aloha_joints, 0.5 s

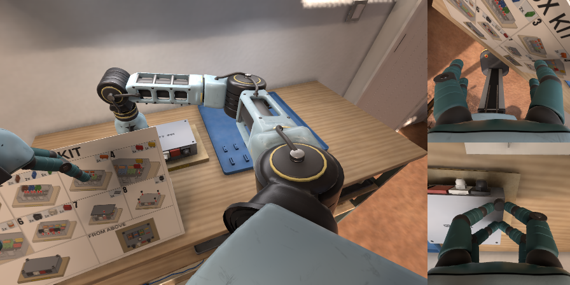R joints 77 58 -74 94 -101 93 162, 520 -314 97, 7 -5 -100, 60 80 1, 13, tips 18 -14 131, 19 15 131, -19 6 128, -19 -6 128. L joints 115 6 -89 83 -66 96 -11, 409 -53 266, 0 0 -100, 0 -100 0, 112, tips 19 66 131, 19 -66 131, -19 -66 131, -19 66 131. Torso joints 689. Base. Head -59 45. Camera 96 -72 542, 36 -60 -71, -86 -51 0
[2.003, 0.111, -1.555, 1.457, -1.152, 1.679, -0.199, 1.00, 0.019, 0.066, 0.131, 0.019, -0.066, 0.131, -0.019, -0.066, 0.131, -0.019, 0.066, 0.131, 1.336, 1.009, -1.293, 1.643, -1.770, 1.624, 2.824, 0.12, 0.018, -0.014, 0.131, 0.019, 0.015, 0.131, -0.019, 0.006, 0.128, -0.019, -0.006, 0.128, 0.689, 0.000, 0.000, 0.000, -1.031, 0.786]

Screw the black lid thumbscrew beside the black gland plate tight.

[2.002, 0.111, -1.556, 1.454, -1.152, 1.679, -0.201, 1.00, 0.019, 0.066, 0.131, 0.019, -0.066, 0.131, -0.019, -0.066, 0.131, -0.019, 0.066, 0.131, 1.333, 1.008, -1.293, 1.643, -1.776, 1.628, 2.870, 0.20, 0.018, -0.018, 0.131, 0.019, 0.019, 0.131, -0.019, 0.015, 0.129, -0.019, -0.015, 0.129, 0.689, 0.000, 0.000, 0.000, -1.031, 0.786]
